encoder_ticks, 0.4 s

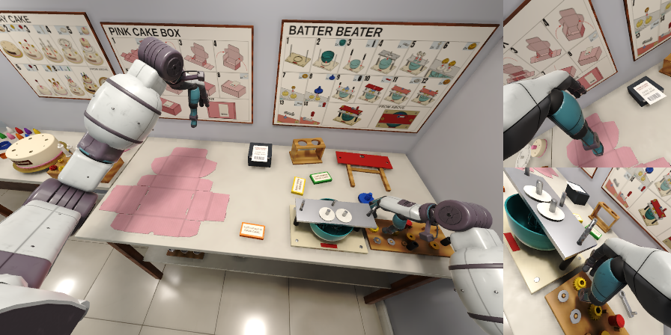R joints -1 40 10 109 57 -69 -26, 515 -430 66, 0 0 -100, 86 51 0, 41, tips 22 28 153, 33 88 155, 9 89 154. L joints 53 39 -26 103 39 -92 28, 743 286 348, 0 0 -100, -100 0 0, 119, tips 21 13 152, 30 -130 154, 6 -130 154. Torso joints 568. Base. Camera 107 9 748, 68 8 -73, 12 -99 0
2037,2502,2157,3292,2700,1259,1750,41,22,28,153,33,88,155,9,89,154,2651,2488,1749,3217,2488,996,2371,119,21,13,152,30,-130,154,6,-130,154,568,0,0,2048

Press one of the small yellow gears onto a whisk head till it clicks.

2034,2495,2150,3279,2695,1274,1740,41,22,27,153,34,88,155,9,89,154,2651,2488,1749,3217,2488,996,2371,119,21,13,152,30,-130,154,6,-130,154,568,0,0,2048
